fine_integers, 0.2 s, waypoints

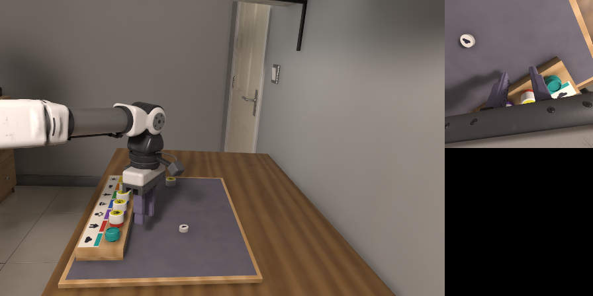R 628 -157 83, 0 0 -100, -64 -77 0, 34. Base. Camera 478 -851 459, 41 87 -28, 91 -41 9
62812,-15734,8341,-29516,10749,-75,3450,0,0,0

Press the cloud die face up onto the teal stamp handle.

68307,-14406,8185,-29478,10690,-224,3450,-56,1,-1
